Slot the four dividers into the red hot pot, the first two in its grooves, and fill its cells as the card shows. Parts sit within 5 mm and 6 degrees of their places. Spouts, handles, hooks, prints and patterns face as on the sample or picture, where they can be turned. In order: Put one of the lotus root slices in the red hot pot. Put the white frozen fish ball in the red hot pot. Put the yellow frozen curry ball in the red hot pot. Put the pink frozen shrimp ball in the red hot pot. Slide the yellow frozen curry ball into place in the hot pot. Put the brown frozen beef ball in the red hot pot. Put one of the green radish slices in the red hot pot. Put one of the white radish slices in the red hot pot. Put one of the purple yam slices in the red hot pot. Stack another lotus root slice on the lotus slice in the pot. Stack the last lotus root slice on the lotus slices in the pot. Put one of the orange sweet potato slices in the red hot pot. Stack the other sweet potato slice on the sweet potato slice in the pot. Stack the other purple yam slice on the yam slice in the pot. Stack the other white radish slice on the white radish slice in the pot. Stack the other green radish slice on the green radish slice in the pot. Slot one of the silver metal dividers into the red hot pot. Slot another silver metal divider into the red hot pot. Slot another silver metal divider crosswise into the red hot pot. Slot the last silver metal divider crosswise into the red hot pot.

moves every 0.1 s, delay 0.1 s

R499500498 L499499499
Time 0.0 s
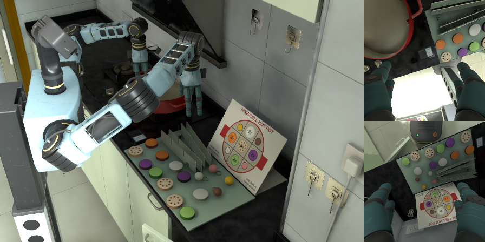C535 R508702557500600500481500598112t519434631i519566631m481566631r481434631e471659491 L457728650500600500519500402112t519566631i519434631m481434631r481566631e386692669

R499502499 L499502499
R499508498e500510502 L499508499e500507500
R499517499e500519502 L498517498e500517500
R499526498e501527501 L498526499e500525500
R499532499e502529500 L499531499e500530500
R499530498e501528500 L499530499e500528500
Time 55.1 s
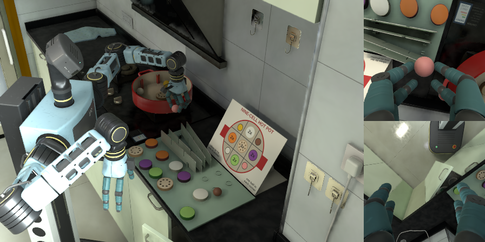C535 R456723471500600500518500598112t519434631i519566631m481566631r481434631e399699431 L496762645504600497429505570032t519524631i519476631m481480630r481521630e426717680

L466497552499477501500
L465498554499477501500
L464500555500477501500
L465504553500478501500
L467510549500479501500
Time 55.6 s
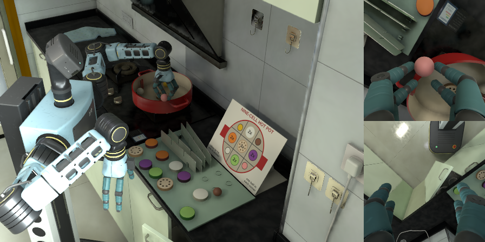C535 R456723471500600500518500598112t519434631i519566631m481566631r481434631e399699431 L482761667504600497410505542032t519524631i519476631m481480630r481521630e405718680

L474521538499481500500e473503493
L482530526500484500500
L490530514500488500500
L496523506
L498513501500496500500
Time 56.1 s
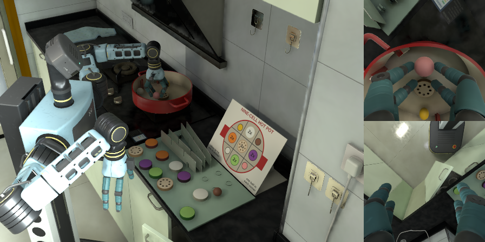C535 R455723471500600500518500598112t519434631i519566631m481566631r481434631e399699431 L472770683505600497402505517032t519524631i519476631m481480630r481521630e393718678

hold
hold
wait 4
L500499499
hold
hold
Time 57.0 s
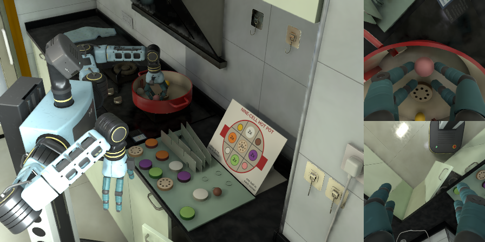C535 R456723471500600500518500598112t519434631i519566631m481566631r481434631e399699431 L472774683505600497401505513032t519524631i519476631m481480630r481521630e393718677

L499500499
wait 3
L498505498r500501500
L497511497t500498500m500499500
L497518495
L497521495i500503500
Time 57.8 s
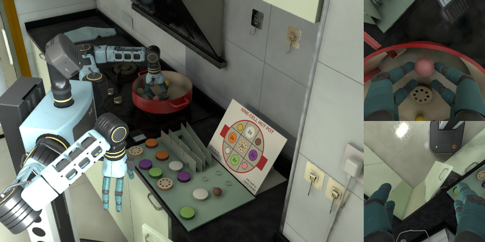C535 R456723471500600500518500598112t519434631i519566631m481566631r481434631e399699431 L471776682505600497401505513032t519524631i519476631m481479630r481521630e393718677

L497519495
L498515497i500502499
L498508498t500499500i500501500
Lt500501500i500499500m500499500r500501500
Lt500504500i500497500m500497500r500503500
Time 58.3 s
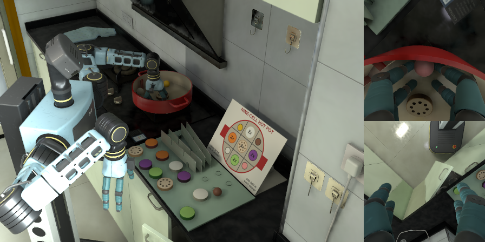C535 R456723471500600500518500598112t519434631i519566631m481566631r481434631e399699431 L471783681505600497401505513033t519524631i519475631m481479630r481521630e393718677

Lt500504500m500496500r500504500
Lm500496500
Lr500503501
L499500500m500497501r500503501
L499499500
L499494500
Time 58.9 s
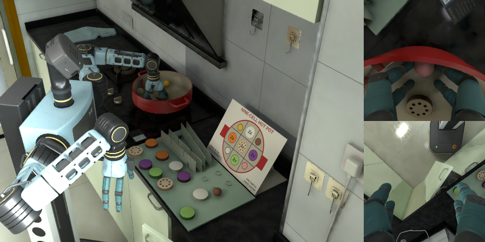C535 R456723471500600500518500598112t519434631i519566631m481566631r481434631e399699431 L471783681505600497401505513040t519528631i519472631m481473631r481527631e392718677

L499488501e499503500
L499483503
L500481508500501500500t500501500i500499500m500499500r500501500
L503486519501501501500
L507492533r500501500
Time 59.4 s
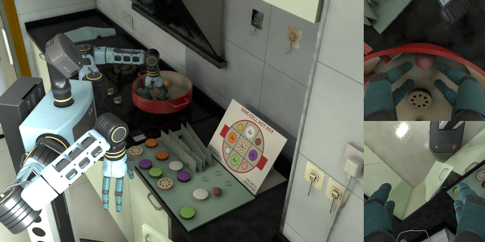C535 R456723471500600500518500598112t519434631i519566631m481566631r481434631e399699431 L471778682505600497401505514040t519528631i519472631m481472631r481528631e392719677

L512497548501501502500
L514499559501502502500e528502508
L516499565502502502500e534502507
L516499566503502502500e538503507
L515499562503502501500
